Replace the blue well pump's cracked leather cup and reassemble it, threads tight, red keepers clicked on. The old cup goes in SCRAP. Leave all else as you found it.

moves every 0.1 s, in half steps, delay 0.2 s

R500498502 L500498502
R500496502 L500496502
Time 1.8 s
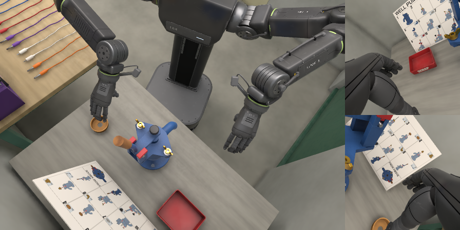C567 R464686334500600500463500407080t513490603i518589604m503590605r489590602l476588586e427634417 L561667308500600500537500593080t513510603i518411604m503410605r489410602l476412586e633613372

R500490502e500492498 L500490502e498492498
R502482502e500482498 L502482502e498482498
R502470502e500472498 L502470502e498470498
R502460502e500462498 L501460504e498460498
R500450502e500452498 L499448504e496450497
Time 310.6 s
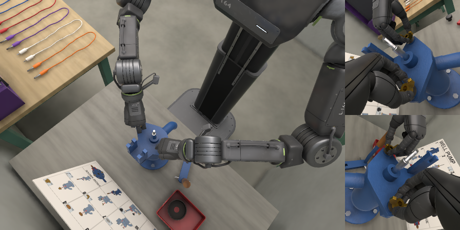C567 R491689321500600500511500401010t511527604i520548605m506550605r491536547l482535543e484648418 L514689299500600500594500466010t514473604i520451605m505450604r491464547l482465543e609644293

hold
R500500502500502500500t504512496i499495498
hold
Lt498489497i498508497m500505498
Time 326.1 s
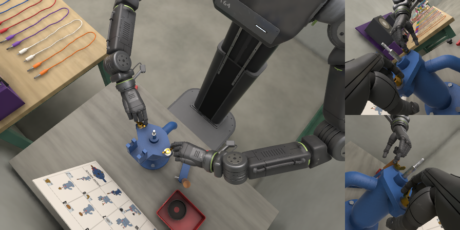C567 R491692327517593466541462417031t512508604i514568606m505537563r491534555l482532550e481643431 L525692298466593515585537462033t513492605i513430606m505463562r492466556l482467550e628644298

R488502479i498505500 L505500470
Ri496506499
Ri495507499
Ri494508499 L501500482
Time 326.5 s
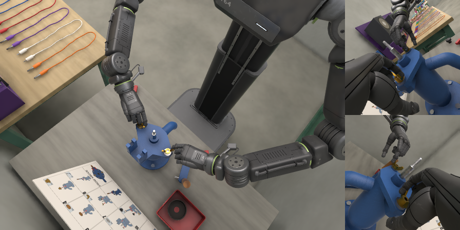C567 R490692325517592466542462418030t512508604i516566606m505537563r491534555l482532550e481644428 L526692297466593515585537462034t513492605i514428606m505463562r492466556l482467550e628643298

Ri494509499
Ri493510499 Li497513499
Ri493511499
Ri494512499
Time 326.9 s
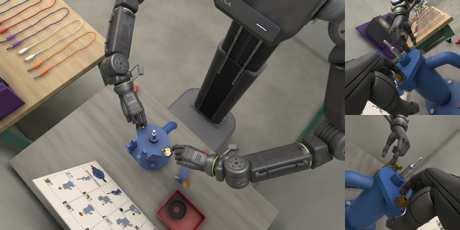C567 R490692325517593466542462418030t512508604i515566605m505537563r491534555l482532550e481644428 L526692296466593515585537462034t513492605i514428606m505463562r492466556l482467550e628643297

Ri493512499
Ri493513499 Li497513498
hold
Ri493513498 Li497512498
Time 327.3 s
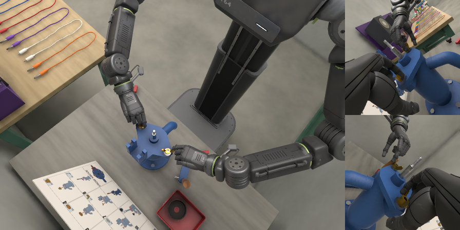C567 R490692325517593466542462418031t512508604i514567605m505537563r491534555l482532550e481644428 L526692296466593515585537462033t513492605i514429606m505463562r492466556l482467550e628643297

Ri493514498
Li497512499
Ri493514498 Li497511499
Ri493514498
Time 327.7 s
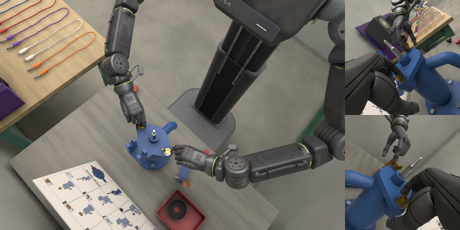C567 R490692325517593467543462418032t512508604i513569605m505537563r491534555l482532550e481644428 L526692296466593515585537462033t513492605i513430605m505463562r492466556l482467550e628643297

hold
hold
Ri495509497 Li497511499
hold
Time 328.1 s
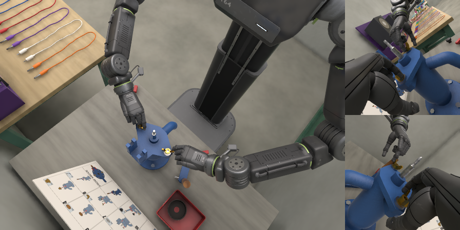C567 R490692325517593467542462418034t512508604i511574606m505537563r491534555l482532550e481644428 L526692296466593515584537462033t513492605i512430605m505463562r492466556l482467550e628643297

Ri495507497
Ri496507498 Li498510499
Ri496506499
R497498493
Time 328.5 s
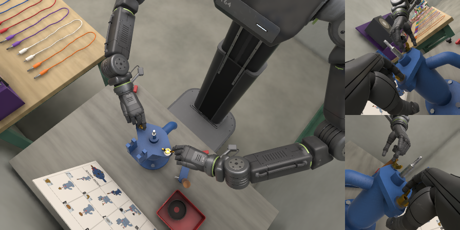C567 R490692325517593467542463418034t512508604i512574605m505537562r491534555l482532550e481644428 L526692296466593515584537462032t513492605i512430605m505463562r492466556l482467550e628643297

R509498504502502500500i496505499 L510500481
R525496519504502501500i497505499 L520498479i498509499
R547490541508502503500i497503499 L536486470
R568480559511502504500i500498500 L548472462
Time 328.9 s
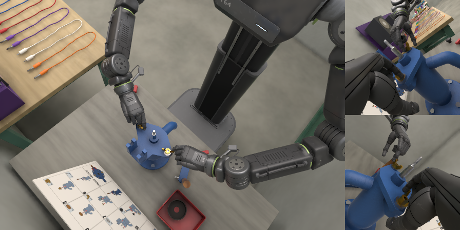C567 R491692326517593467542463417036t513508604i510577604m505537563r491534555l482532550e481644429 L526692295466593516584537461033t513492605i513429605m505463562r492466556l482467550e629643297

R572466564511504504500i502494501 L556456451504492499500
R566456559511508504500i503494501 L558450452513492498500i500497500
R547456551510516500500i502495501 L554458449521486494500i500493501
R533464541511524496500 L551470444532482492500i501492501
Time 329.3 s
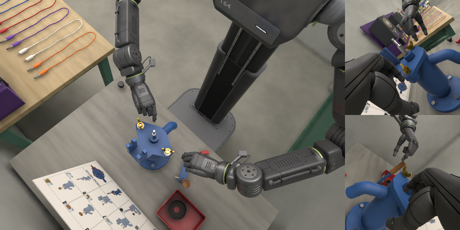C567 R501688335513595473541470414034t513508604i511573605m505537563r491534555l482532550e481640439 L535687288466593517586538465029t513492605i512437605m505464562r492466556l482467550e636638295

R515476529510530492500 L547480444538478491500
R505484517508536489500 L543486445540476491500i501498500
R493488507504538489500 L538488448541476489500
R486490499502540488500 L533488455541476489500
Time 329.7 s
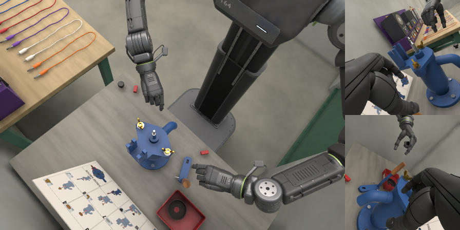C567 R505683341513596476527474407033t512508604i512570605m505537563r491534555l482532550e485640446 L542682280468590531590539482033t513492605i513430606m505463562r492466556l482467550e640634294

R479490494501540486500 L528488460541476489500
R476490489499540486500 L523490466541476489500e502488490
R472490487497542485500 L520490471541476489500
R472490485494542487500 L517490475541476489500
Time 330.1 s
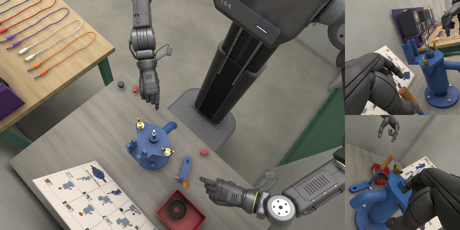C567 R502681340515595474503473404033t512508604i512570605m505537563r491534555l482532550e492644448 L547680273467582546594535503033t513492605i513430606m505463562r492466556l482467550e640633293

R472490487492542488500 L512490478541476489500
R472490487492542488500 L510490481541476489500
R474492489490542490500 L505496487538476491500
R477492492488544490500 L501502492538474495500
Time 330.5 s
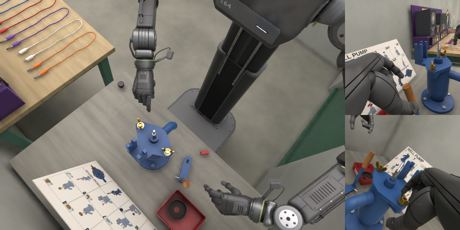C567 R498680337515593467479471407033t512508604i512570605m505537563r491534555l482532550e501649447 L549679269465572560594526523033t513492605i513430606m505463562r492466556l482467550e640632292

R480492496485544491500 L498514498536472501500
R484490499485544491500 L498522502536470505500
R487490502485542493500 L495532507535470508500
R489492504485540495500 L492538511534470512500
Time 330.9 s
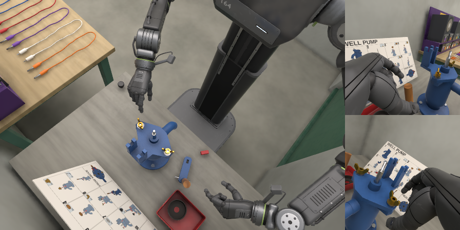C567 R494678335512590457455467417033t512508604i512570605m505537563r491534555l482532550e515654446 L549680268456558568589518542033t513492605i513430606m505463562r492466556l482467550e640634294

R493494505489534496500 L492542513534468512500
R497496506492526497500 L492544513534468512500
R499498506496516499500 L492542513534466512500
L492544513534466514500
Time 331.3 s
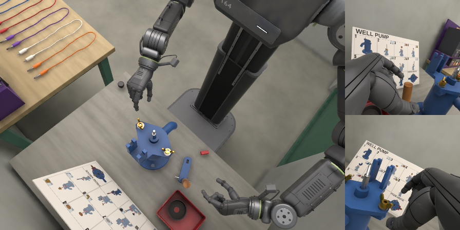C567 R492677335505586450439463430033t512508604i512570605m505537563r491534555l482532550e530657443 L547686270440541569579514560033t513492605i513430606m505463562r492466556l482467550e638641301

L492542513532466514500
L494544513532468514500e470548564
L494542511534468512500e463548566
L496544509534468512500e461544566
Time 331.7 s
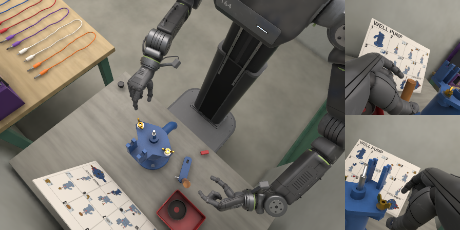C567 R492677335503586449436462433033t512508604i512570605m505537563r491534555l482532550e534657442 L545692271425523562565507575033t513492605i513430606m505463562r492466556l482467550e634648309

L496542509534468512500e460538562
L499542508534468514500e459534559
L499542508534466514500e455532559
L499542506534466512500e451528556
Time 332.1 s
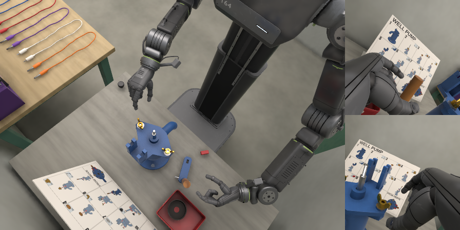C567 R492677335503586449436462433033t512508604i512570605m505537563r491534555l482532550e534657442 L544699272414506551551495586033t513492605i513430606m505463562r492466556l482467550e628655320

L499542506532468512500e452524550
L501540504530470512500e454520542
L502534502524476511500e461514534
L502524502519482508500e469510525
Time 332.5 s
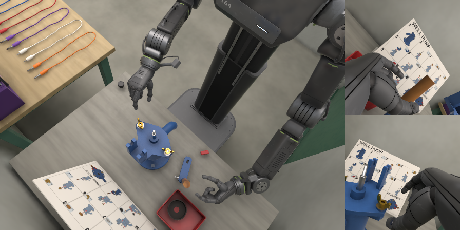C567 R492677335503586449436462433033t512508604i512570605m505537563r491534555l482532550e534657442 L544705272407491534535482592033t513492605i513430606m505463562r492466556l482467550e620659328

L502514500511488504500
hold
hold
hold
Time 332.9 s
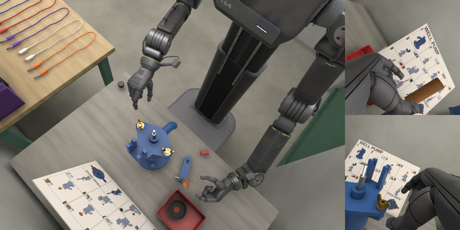C567 R492677335503586449436462433033t512508604i512570605m505537563r491534555l482532550e534657442 L544708271404485525528475593033t513492605i513430606m505463562r492466556l482467550e616661331

L500498502
hold
R500498502
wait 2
R500500502 Li500499500
Lt500503500i501495500m500500507r500500502
Lt500509500i502489500m499495522r500500516l501502509
Lt500515499i504487500m498473539r498483539l500496528
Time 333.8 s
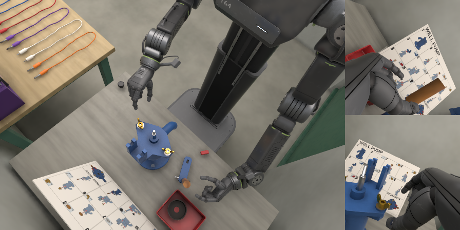C567 R492677335503586449436462433033t512508604i512570605m505537563r491534555l482532550e533657443 L544708271404485525528475593033t513492605i513429606m505463562r492466556l482467550e616661331

Lt500512499i504488499m499455535r497453544l496471540
Lt500509499i502495499m500458521r497449530l492448528
Lt500506499i501496499r500459509l493453510
Lm499486500r501482499l498474497
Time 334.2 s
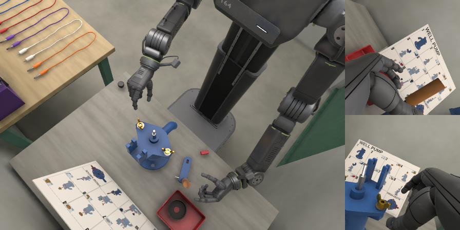C567 R492677335503586449436462433033t512508604i512570605m505537563r491534555l482532550e533657443 L544708271404485525528475593070t513506604i517414605m504433604r489440601l481455587e616661331

Lm499491499r501492498l501490496
Lt500499500i500504501m499501499r500499499l501504501
L485496505t500493501i500510501m500511500r500506499l501514503
L468494510t500488501i500513500m500513500r500512500l500506503
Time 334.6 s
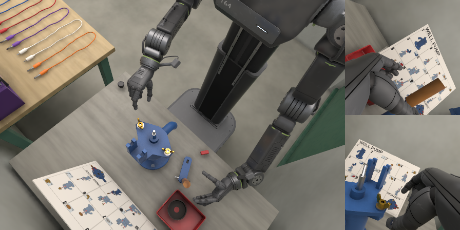C567 R492677335503586449436462433033t512508604i512570605m505537563r491534555l482532550e533657443 L544708271404485525528475593080t513510603i517411604m503412605r490411602l477416588e616661331

L448490515t500485501i500511500m500513500r500512500l500505502
L442490516t500487500i500511500m500512500r500512500l500506501
L448490515t500488500i500506500m500505500r500512500l500506500
L461492513t500495500i500505500m500505500r500505500l500504500
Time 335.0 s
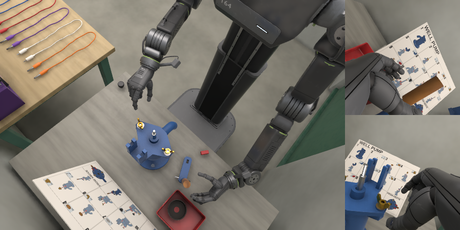C567 R492677335503586449436462433033t512508604i512570605m505537563r491534555l482532550e533657443 L539707273404485525528475593058t513497605i517426605m503427605r490424602l477426592e613661332

L476494508t500495500i500504500r500505500
Lt500497500i500502500m500502500l500501500
Lt499500500r500501500
Lt500498500i500502500m500501500r500503500l500503500
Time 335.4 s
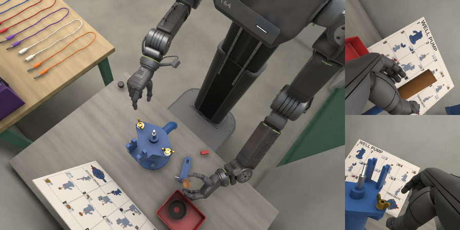C567 R492677335503586449436462433033t512508604i512570605m505537563r491534555l482532550e533657443 L532706274404485525528475593043t513489605i517433605m503434605r490432602l477432592e610662333

Lt500492499i500505500m500503500r500506500l500506500
Lt500496500i500504500m500504500r500504500l500503500
Lt500496500i500505500m500505500r500505500l500504500
Lt500497500i500505500m500505500r500505500l500504500
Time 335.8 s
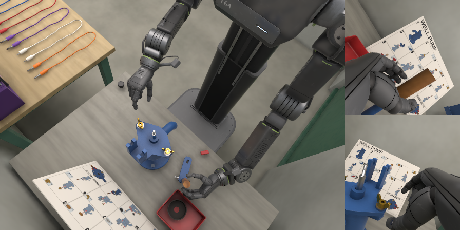C567 R492677335503586449436462433033t512508604i512570605m505537563r491534555l482532550e533657442 L532706274404485525528475593034t513483604i517437605m503436605r490438602l477437592e610662333

Lt500496500i500505500m500505500r500505500l500505500
L502500502t500496500i500505500m500505500r500505500l500505500
Lt500496500i500505500m500505500r500505500l500505500
Lt500496500i500505500m500505500r500505500l500505500
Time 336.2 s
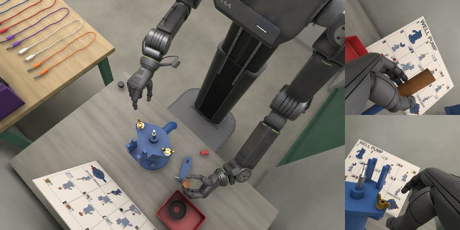C567 R492677335503586449436462433033t512508604i512570605m505537563r491534555l482532550e533657443 L532706274404485525528475593025t513480604i517442605m503442605r490443602l477441592e610662333

Lt500498500i500505500m500503500r500500499l500506500
Lt500495499i500503499m500501499r500502499
Lt501486496i500506498m500502499r500502499
Lt502478493i500509497m500505498
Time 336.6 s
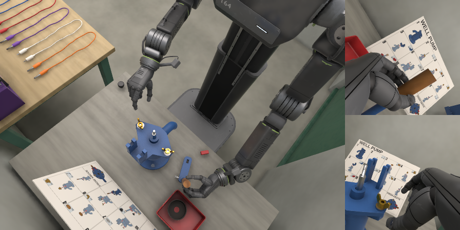C567 R492677335503586449436462433033t512508604i512570605m505537563r491534555l482532550e533657442 L532706274404485525528475593021t513479605i517446606m503445605r490444602l476448592e610662333

Lt502477492i500510496
Li500512496m500507497r500503499l501502499
Lm500507498
hold
hold
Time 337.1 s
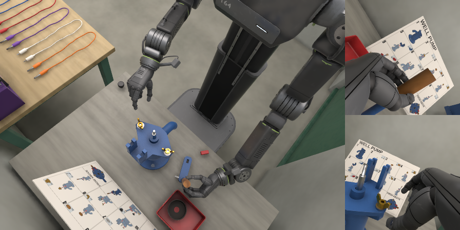C567 R492677335503586449436462433033t512508604i512570605m505537563r491534555l482532550e533657443 L532706274404485525528475593019t513477604i518446605m503445605r489445602l476449592e610662334

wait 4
L502490500t502478492l500500501
L500480500
L500462500502502500500
L498442502502504500500m501507497l501503499
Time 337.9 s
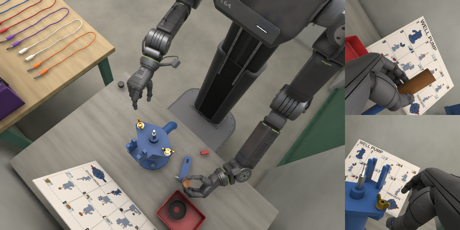C567 R492677335503586449436462433033t512508604i512570605m505537563r491534555l482532550e533657443 L532706274404485525528475593018t512477604i518447605m503445605r489444602l476448592e611662334

L493412503502510500500
L487388504502516500500t507477492i499509497e576484484
L483370505502522498500e587474457
L479360506502524498500e588466431
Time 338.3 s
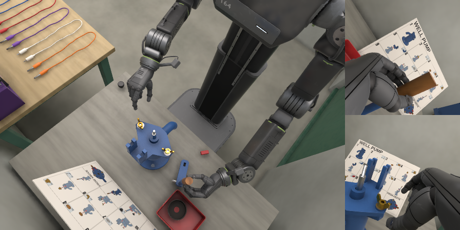C567 R492677335503586449436462433033t512508604i512570605m505537563r491534555l482532550e533657443 L531694274405486529532474591019t509478604i518448605m503446605r489443602l475448592e619661335

L476356508502526498500e581456411
L476354510502528500500e572444395
L476352510502528500500t508476492m500506498
L476354510502528498500
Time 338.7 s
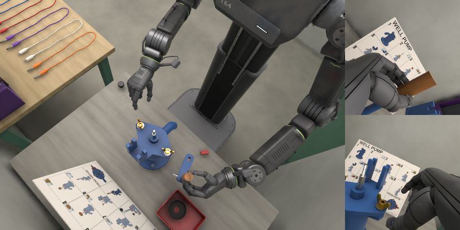C567 R492677335503586449436462433033t512508604i512570605m505537563r491534555l482532550e533657443 L527672275410487542544473586019t510478604i517448605m503446605r489443602l475448592e633654322

L476356510502528498500
L474360509503528496500
L467372512502526498500
L459388515502522498500
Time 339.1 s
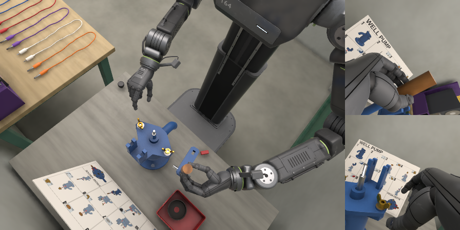C567 R492677335503586449436462433033t512508604i512570605m505537563r491534555l482532550e533657443 L523649277418487555557472578019t511478604i517448605m503445605r489443602l475448592e640641303

L448410519502518498500t509476492
L437432523502514498500
L424456529e438462438
L413476533e425472445
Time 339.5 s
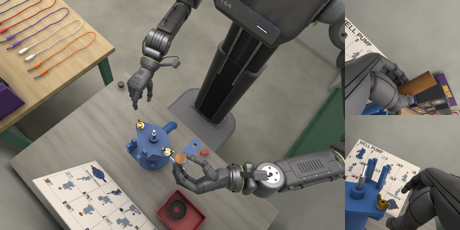C567 R492677335503586449436462433033t512508604i512570605m505537563r491534555l482532550e533657443 L516633280424487564565471570019t511478604i517448605m503445605r489444602l476448592e636631289

L406490536e414474450
L402498537e407474454
L402502537e402468456
L408502536e404464460
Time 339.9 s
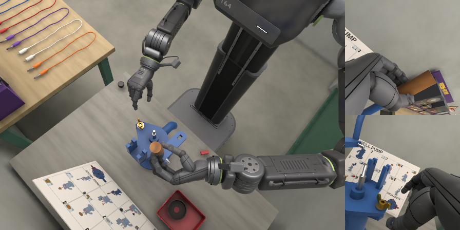C567 R492677335503586449436462433033t512508604i512570605m505537563r491534555l482532550e534657443 L501630285426486565566471569019t512478604i517447605m503445605r489444602l476449592e623628281

L425502531
L445502520
L469502513498500498500
hold
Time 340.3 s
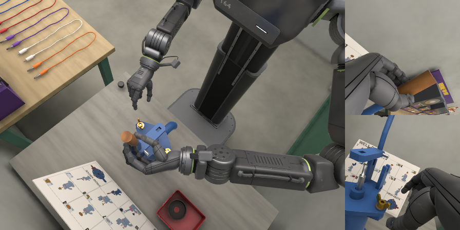C567 R492677335503586449436462433033t512508604i512570605m505537563r491534555l482532550e534656443 L487631290426486565566471569019t512478604i517447605m503445606r489444602l476449592e609623276

L497498504
hold
hold
Lt509476492m501507497l502502500
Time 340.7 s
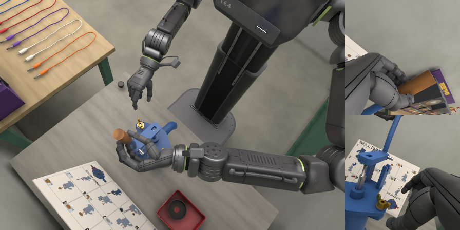C567 R492677335503586449436462433033t512508604i512570605m505537563r491534555l482532550e534656443 L486631290426487566566471569019t512478604i517447605m503445606r489444602l476449592e607622275

hold
hold
L501496504
hold
hold
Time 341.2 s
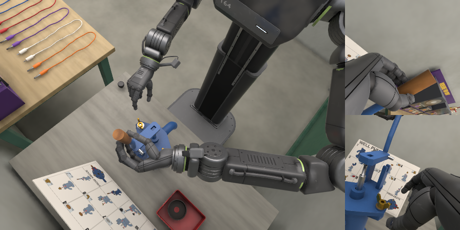C567 R492677335503586449436462433033t512508604i512570605m505537563r491534555l482532550e533656443 L486631290426487566566471569019t512478604i517447605m504445605r489444602l476449592e607622275

hold
L500498502
L500502502500502498500
L500504502500504498500
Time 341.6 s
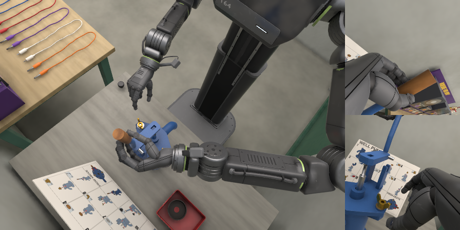C567 R492677335503586449436462433033t512508604i512570605m505537563r491534555l482532550e533656443 L486631290426488566566471569019t513478604i517447605m504445605r489444602l476449592e607621275

L500506502501504496500
hold
L502500502
hold
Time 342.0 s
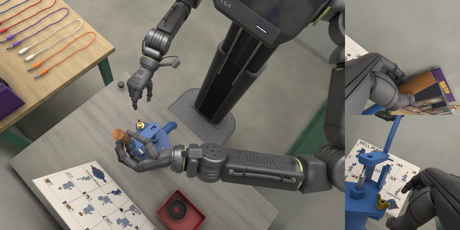C567 R492677335503586449436462433033t512508604i512570605m505537563r491534555l482532550e533656443 L485632290427488567567471568019t513478604i517447605m504445605r489444602l476449592e607623276

hold
hold
hold
L502498502
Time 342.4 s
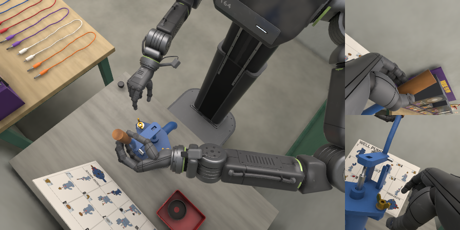C567 R492677335503586449436462433033t512508604i512570605m505537563r491534555l482532550e533656443 L485633290427489567567470568019t513478604i517447605m504445605r489444602l476449592e607623276

L502500500
L504504501
L504508503500500500500
L503512505
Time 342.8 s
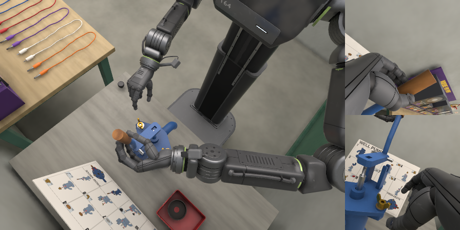C567 R492677335503586449436462433033t512508604i512570605m505537563r491534555l482532550e533656443 L485633290427489567567470568019t513478604i517447605m504445605r489444602l476449592e607624276

L503510505
L501508504
L502502502
hold
